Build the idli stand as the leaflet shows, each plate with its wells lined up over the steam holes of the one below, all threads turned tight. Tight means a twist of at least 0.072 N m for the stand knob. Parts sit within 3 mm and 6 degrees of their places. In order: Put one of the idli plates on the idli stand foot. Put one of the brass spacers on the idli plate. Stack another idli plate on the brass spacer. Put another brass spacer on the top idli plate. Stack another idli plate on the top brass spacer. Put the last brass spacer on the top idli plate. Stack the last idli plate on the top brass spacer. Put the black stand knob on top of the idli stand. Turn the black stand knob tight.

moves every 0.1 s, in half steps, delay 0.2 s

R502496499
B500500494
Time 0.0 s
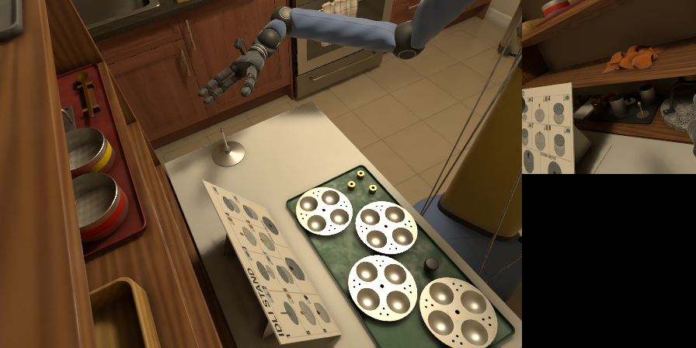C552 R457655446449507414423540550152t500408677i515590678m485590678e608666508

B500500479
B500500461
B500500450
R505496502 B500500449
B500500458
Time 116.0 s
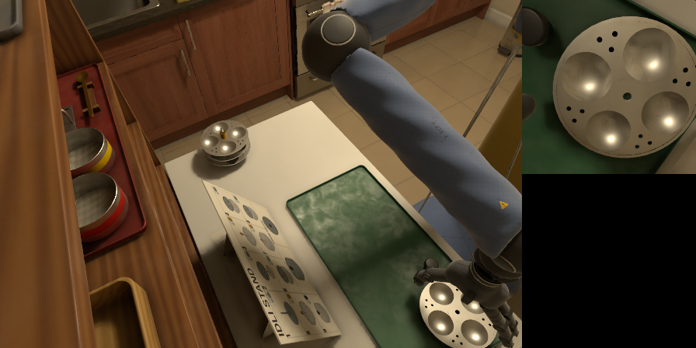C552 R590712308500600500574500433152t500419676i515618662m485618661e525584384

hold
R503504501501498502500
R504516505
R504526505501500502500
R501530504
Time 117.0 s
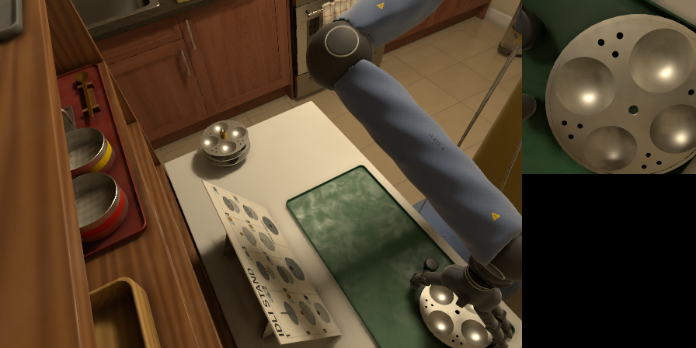C552 R590720309499600501575501433152t500419676i515621660m485621660e527589384

R505504496
R505504496
hold
hold
hold
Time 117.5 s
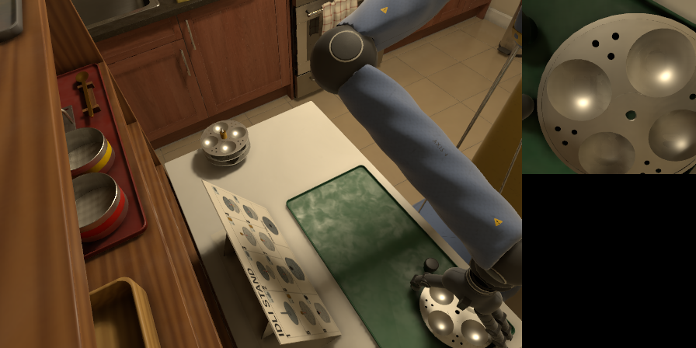C552 R591722308499600501574502433152t500417676i515621660m485621660e529591383

Ri500486510m500486510
Ri500484511m500484511
Ri500484511m500484511
Ri500483509m500483509
Ri500483509m500483509
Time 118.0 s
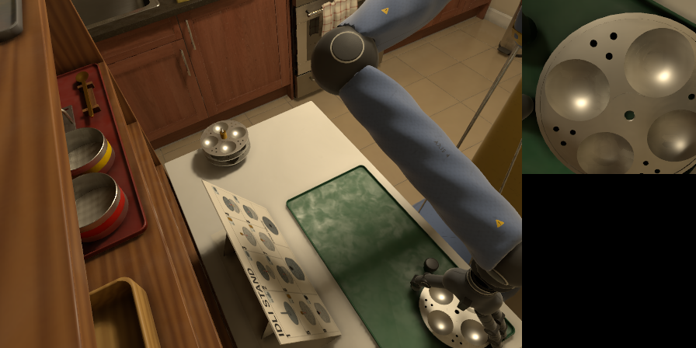C552 R591722308499600501574502433152t500416676i515610668m485611667e529591382

Ri500483508m500483509
R501502502i500482508m500482508
Ri500482508m500482508
Ri500482507m500484507
hold
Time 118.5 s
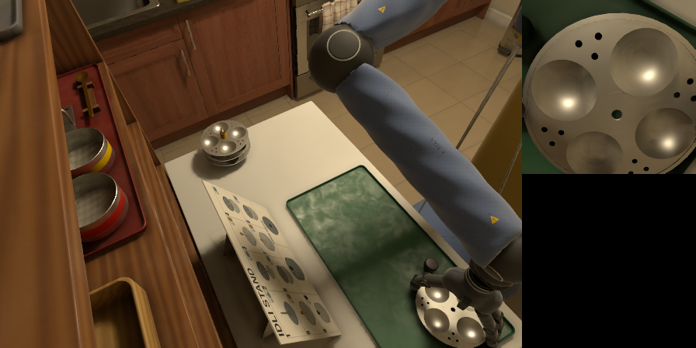C552 R592722308500600499575499433152t500413675i515599674m485600674e528591384

hold
Ri500496501m500495501
Rm500496501
hold
Rt500507502i500493502m500494503
Rt500506502m500493503
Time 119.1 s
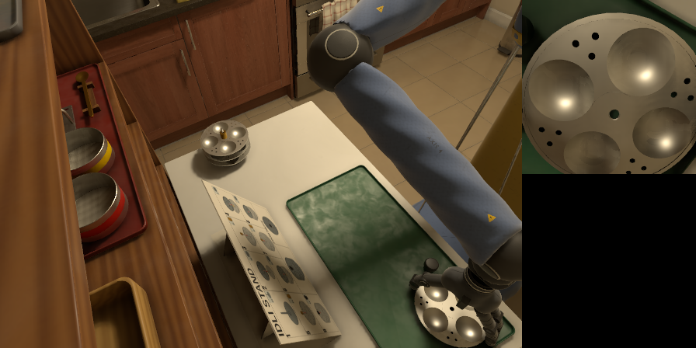C552 R591722308501600499575499433152t500411674i515598674m485599673e527591385

hold
Ri500494503
hold
hold
Ri500489504m500490504
Ri500488505
hold
Ri500490504
Rt500507502
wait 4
Rm500489504
hold
hold
Rm500490504
hold
hold
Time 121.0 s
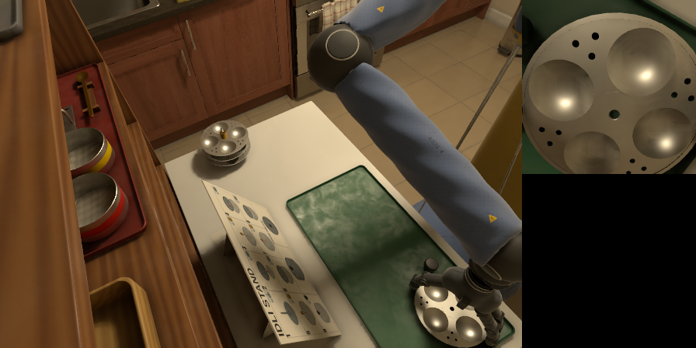C552 R592722308500600499575499433152t500411674i515597674m485598673e528591384

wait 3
Rm500487504
Ri500490503
hold
Rt500509503i500491503m500492504
hold
hold
Rm500491503
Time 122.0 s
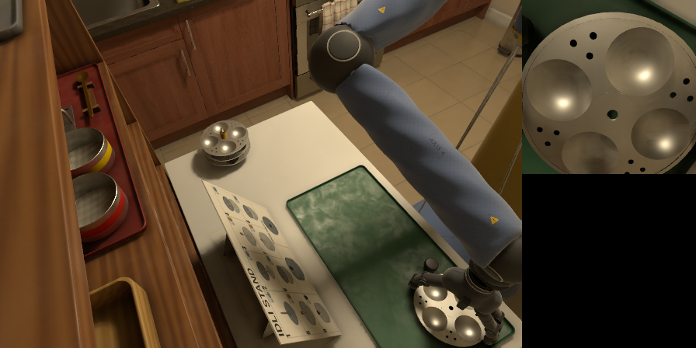C552 R591722308500600500575500433152t500409673i515595674m485595674e528591384

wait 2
R504500499
R505498496
R507494495
R509488495
R507480495
R505472496
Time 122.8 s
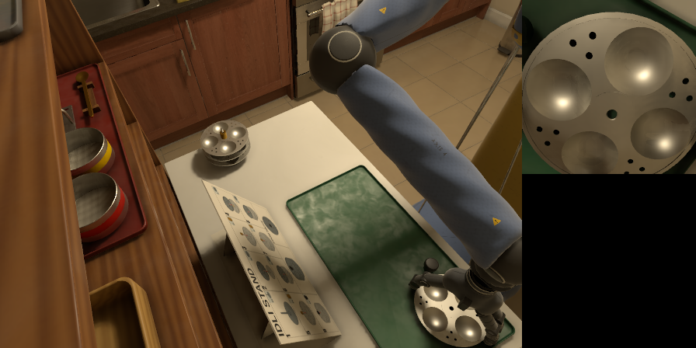C552 R592722307500600500575500433152t500409673i515595674m485595674e528591383

R504468499e495476493
R504468500e494478496
R503478501
hold
hold
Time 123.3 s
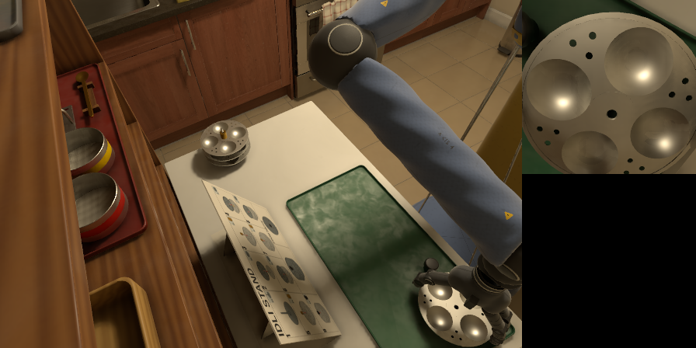C552 R593715307499600500575501433152t500409673i515595674m485595674e528587382

hold
R504474499
R500452504
R479448523500504500500
R454462548500510500500
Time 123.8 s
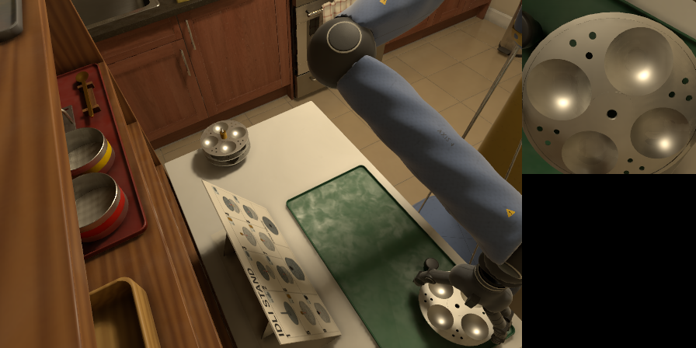C552 R593713307499600500575501433152t500409673i515595674m485594674e527586382

R432474567500514500500e449474578
R423482577502514499500
R422484580502514499500
R422484580500514500500
R422480580501514502500e456474603
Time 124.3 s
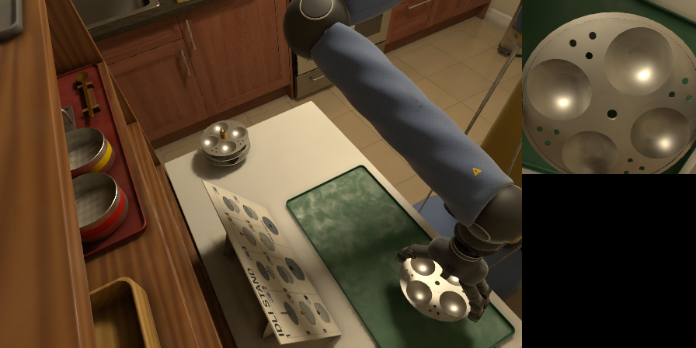C552 R579704320499600500569501427152t500409673i515595674m485595674e516578397

R422480580501514502500e463474603
R421478578502514499500e467476607
R422478580502514499500e472478610
R422476580500514500500e476472610
R424476579501514502500e480470609
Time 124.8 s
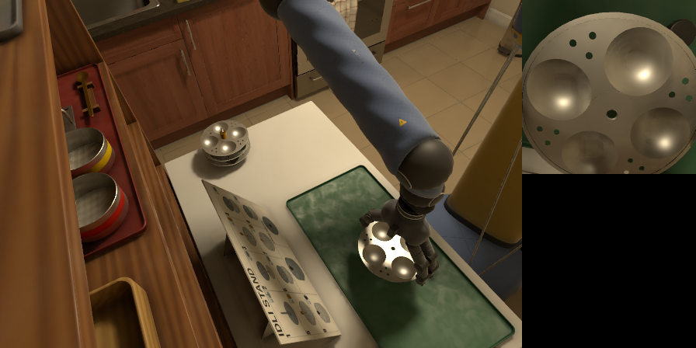C552 R558700341499600500559500419152t500409673i515595674m485594674e506573425

R422476580501514502500e485472611
R424476579500514500500e492474611
R422476580502514499500e495474609
R421474578503514501500e499474603
R421474578501514502500e505476601
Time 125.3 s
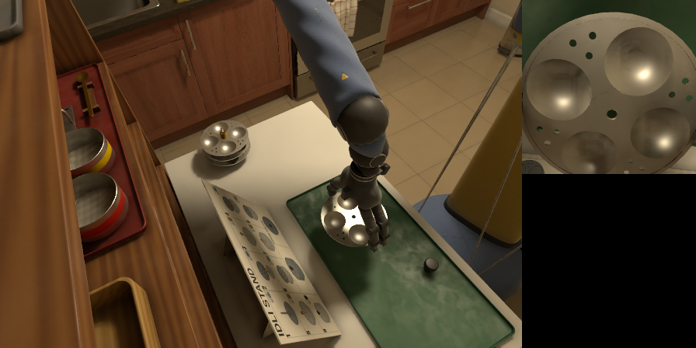C552 R537695363499600500548500412152t500409673i515595674m485595674e502565455

R422476580500514500500e509476601
R424478579500514500500e512476598
R422478580501514502500e515478589
R422478580501514502500e517480583
R422480580501514502500e520482584
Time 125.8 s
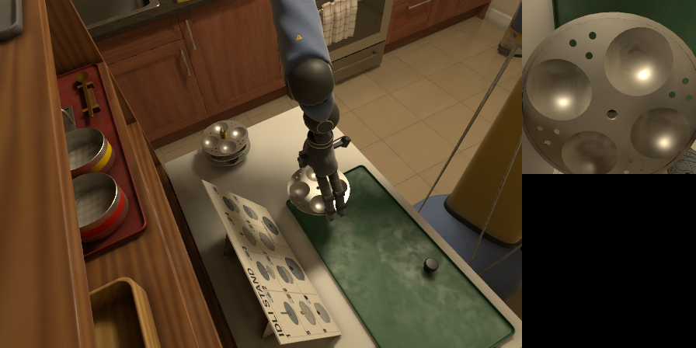C552 R516689384500600500536500407152t500409673i515595674m485594674e503558481

R420482581500514500500e522486579
R420482581501514502500e522490569
R422484580501514502500e522490562
R422488580501514502500e522492556
R420490581501514502500e520492552
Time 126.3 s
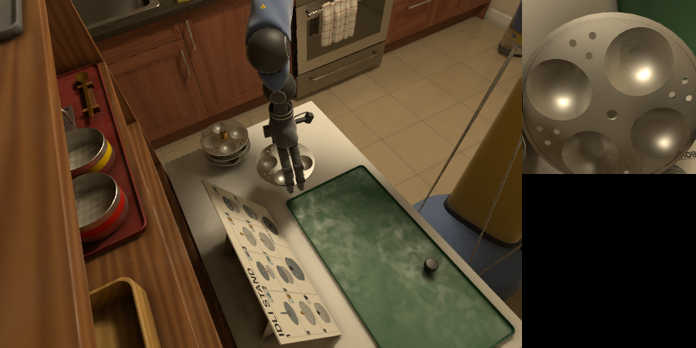C552 R495685405499600500524500403152t500409673i515595674m485594674e509554503

R420494581501514502500e521496548
R422496580501514502500e517498538
R422496580500514500500e513494529
R422502580501514502500
R422504580501514502500
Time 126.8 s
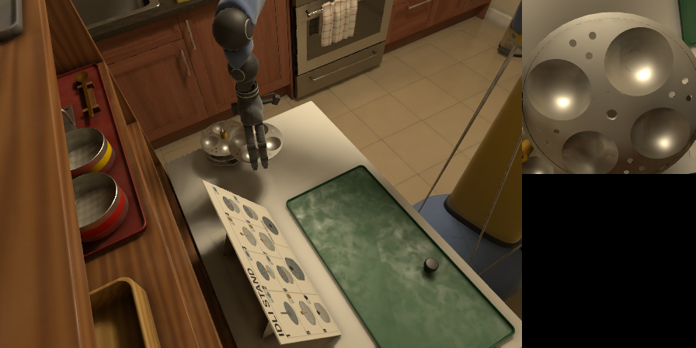C552 R473684427499600500512500401152t500409673i515595674m485595674e515551516

R428508575501512502500
R436508566501510502500
R448506555501510502500
R464504540501508502500e498500494
R482500520
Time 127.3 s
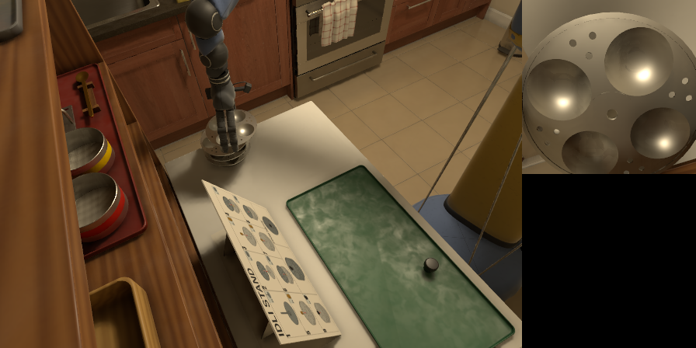C552 R453687447499600500501500400152t500409673i515595674m485594674e518552522

hold
R504496499
hold
hold
hold
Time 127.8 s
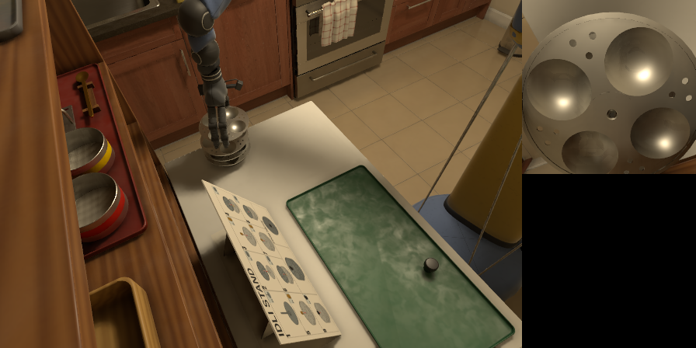C552 R448688452499600500497500400152t500409673i515595674m485594674e518552522

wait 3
R497500499
R491506499
R489508498
R491508499
R497508499
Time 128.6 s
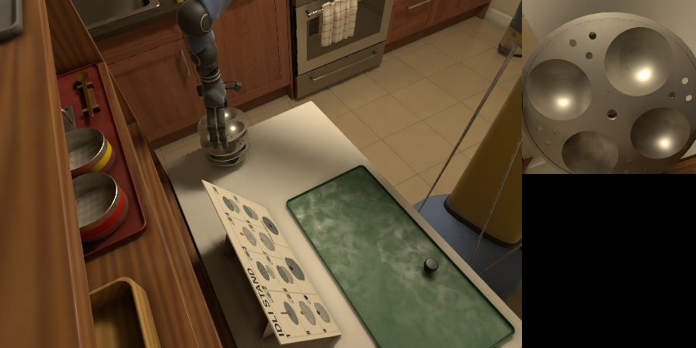C552 R446689452499600500497500400152t500409673i515595674m485594674e517552521

R503506501
R504504500
R503502501
R502504499
R502504499
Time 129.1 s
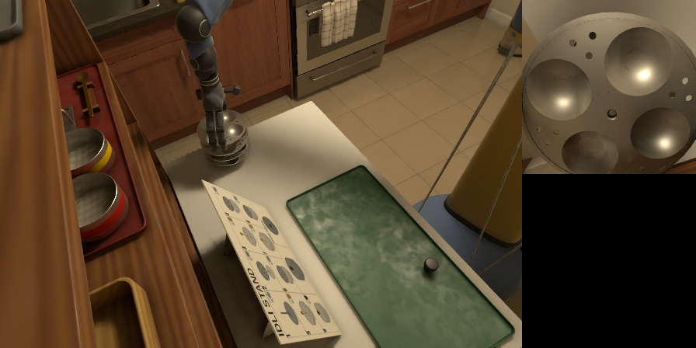C552 R445692452499600501497501400152t500409673i515595674m485594674e516553519

hold
hold
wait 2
R504500499
R504506499
R504510500
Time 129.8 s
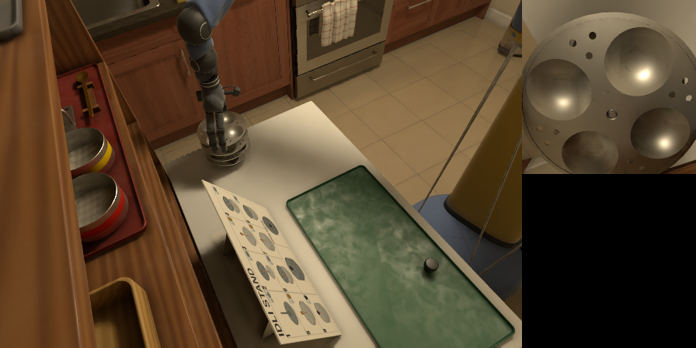C552 R445693452499600500497500400152t500409673i515595674m485594674e516554518

R503510501
R502506499
R502502499
hold
hold
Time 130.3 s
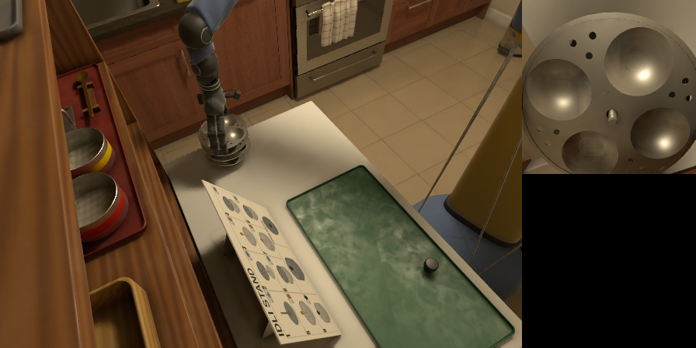C552 R445697452499600501497501400152t500409673i515595674m485594674e516555517

hold
Rt500493498i500500501m500500501
Rt500488495i500500501m500500501
Rt500486492i500499500m500499500
R504496500t500488493i500499500m500499500
Rt500491495
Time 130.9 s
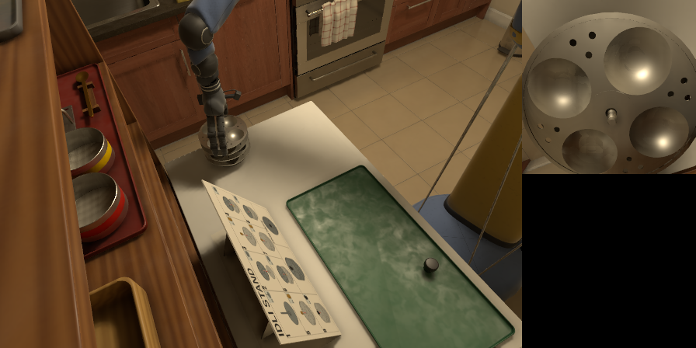C552 R445697452499600500497500400152t500401671i515596674m485595674e516555517

hold
Rt500494497
Rt500495498
hold
hold
hold
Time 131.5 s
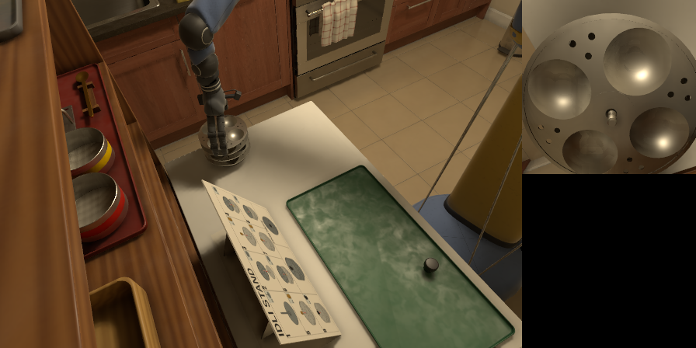C552 R445697452499600501497500400152t500386662i515595674m485595674e516555517

R502494495
R502490489
R502478489
R503468492t500502502
R503460497t500503503
R506460500t500504503
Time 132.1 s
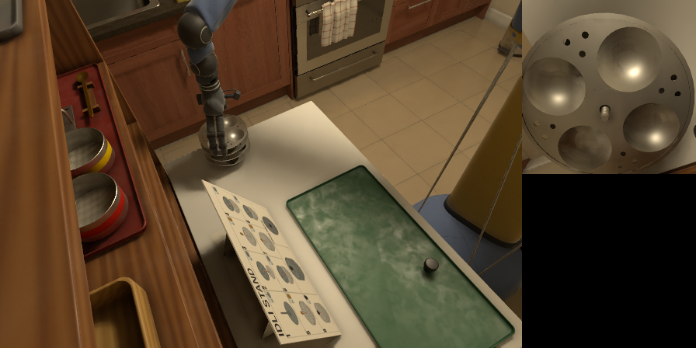C552 R445694450499600500497500400152t500386662i515595674m485595674e515555517

R504470500
Rt500502501
hold
hold
R513484490t500526511i500483504m500482504
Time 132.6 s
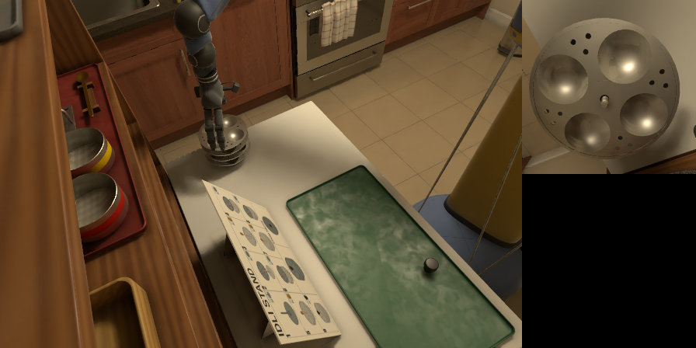C552 R445688450499600500497500400152t500390666i515595674m485595674e516553519

R529474480t500530511i500479504m500478504
R551480461i500481503m500480503e500496500
R571496446t500513502i500486501m500485501e493496488
R583506433t500507500i500488500m500486500
R589510431499500498500i500488500m500487500
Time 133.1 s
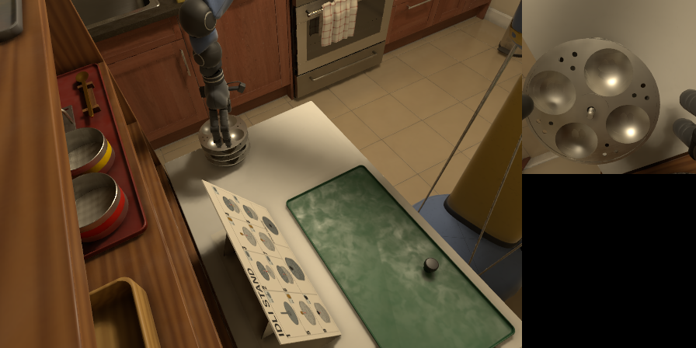C552 R452686444498600500497500400134t500418676i515575678m485574678e517552520

R593512430t500504500i500488500m500487500
R593508430t500506500i500488500m500487500
R593510430t500510500i500488500m500487500e486512469
R592510428t500512500i500488500m500487500e483510462
R592508428t500513500i500488500m500495500e482510460
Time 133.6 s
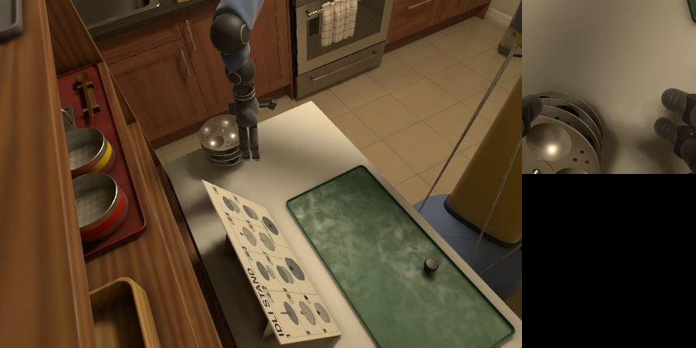C552 R475689426499600501497501400106t500427677i515557678m485554678e515553516

R592508428t500512500i500495500m500495500
R593510430t500511500i500495500
R591510430t500511500
R593510430t500510500
R593510430499500498500t500502500i500497500m500497500e483522434
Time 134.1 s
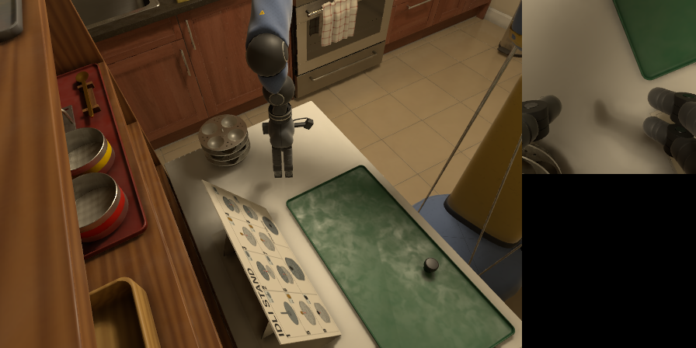C552 R498692407499600501497500400078t500445677i515545678m485544678e510557505

R593510430t500509499i500491499m500491499e483520429
R590510428t500502500i500499500m500499500e484520425
R593512430t500511498i500494499m500495499e487528422
R590510428t500501500i500505500m500505501e489528416
R593510430e492530413
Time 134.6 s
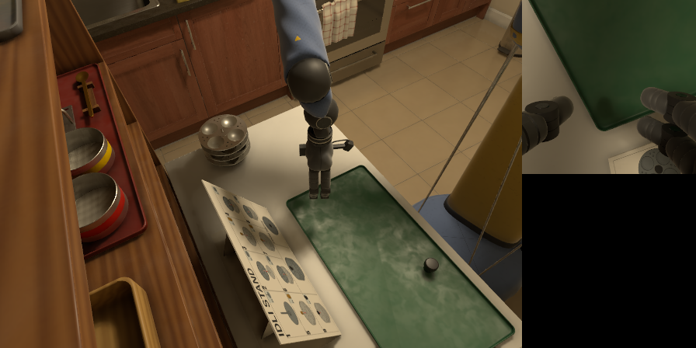C552 R521695388499600500497500400062t500455676i515539678m485539677e505562486

R591510430t500497501e495530410
R591510430e499532408
R593510430e502530405
R593512430t500499500e505532403
R590510428e511534401
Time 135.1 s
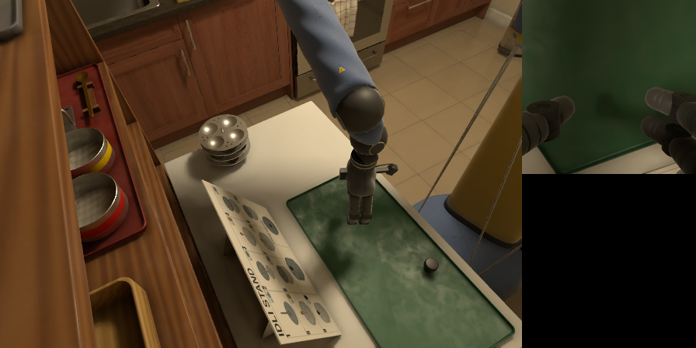C552 R544699370499600500497500400065t500456677i515543678m485543678e503570462

R591510430e515532400
R591510430499500498500e519528400
R591510430
R591510430e528524397
R586510434e529498388
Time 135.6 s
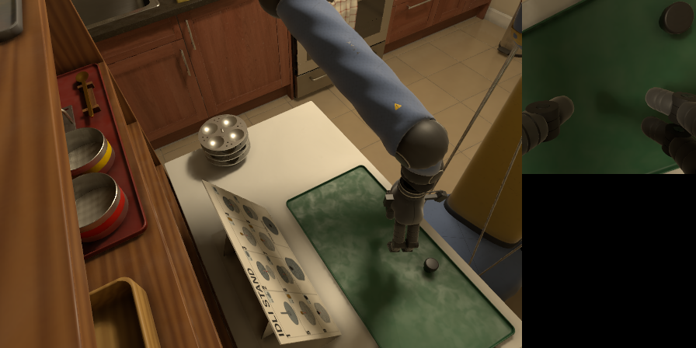C552 R567702351500600500497500400066t500455676i515544678m485543678e506578433

R576508441e528488397
R561504453
R547504467
R525500482
hold
